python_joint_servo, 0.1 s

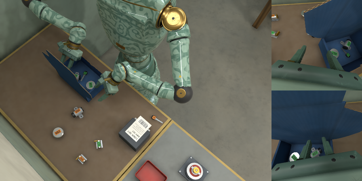R joints 76 46 -104 138 48 -109 -50, 421 -166 139, 73 -1 -69, 4 -100 7, 35. L joints 66 42 -90 127 45 -73 -101, 429 61 116, 54 -40 -74, -60 -80 -1, 68. Torso joints 366. Base. Camera 758 511 1324, -34 -23 -91, -57 83 0
right.servo_j([1.320, 0.807, -1.819, 2.414, 0.841, -1.906, -0.864])
right.gripper.move(0.035)
left.servo_j([1.146, 0.734, -1.575, 2.224, 0.792, -1.278, -1.768])
left.gripper.move(0.068)
torso.move(0.366)
base.move(0.000, 0.000, 0.000)

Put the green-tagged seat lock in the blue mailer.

right.servo_j([1.320, 0.807, -1.819, 2.413, 0.841, -1.906, -0.865])
left.servo_j([1.025, 0.817, -1.523, 2.199, 0.556, -1.274, -1.583])
left.gripper.move(0.052)
